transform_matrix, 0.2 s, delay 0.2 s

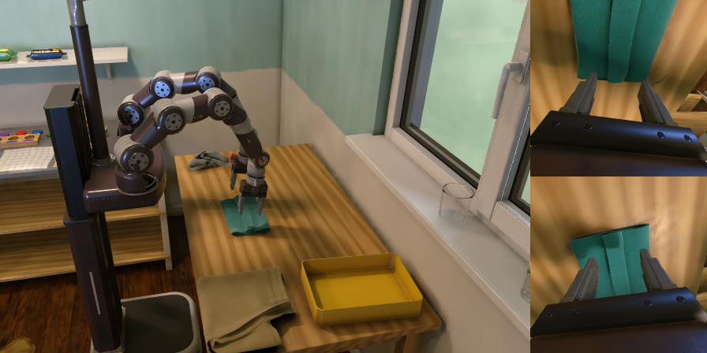R 447 -89 88, -16 -4 -99, -99 1 16, 62. L 451 102 87, -17 4 -99, -99 0 17, 63. Base. Camera 145 -1558 1074, 21 85 -49, 97 -23 1
right matrix: 0.000 -0.987 -0.162 0.447 -0.999 0.007 -0.041 -0.089 0.041 0.162 -0.986 0.088; gripper: 0.062
left matrix: -0.003 -0.986 -0.166 0.451 -0.999 -0.005 0.044 0.102 -0.044 0.166 -0.985 0.087; gripper: 0.063
base: 0.000 0.000 0.000

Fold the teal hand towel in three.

right matrix: -0.002 -0.994 -0.106 0.463 -1.000 0.004 -0.015 -0.084 0.015 0.106 -0.994 0.076; gripper: 0.026
left matrix: 0.000 -0.994 -0.106 0.464 -1.000 -0.003 0.026 0.098 -0.026 0.106 -0.994 0.075; gripper: 0.026
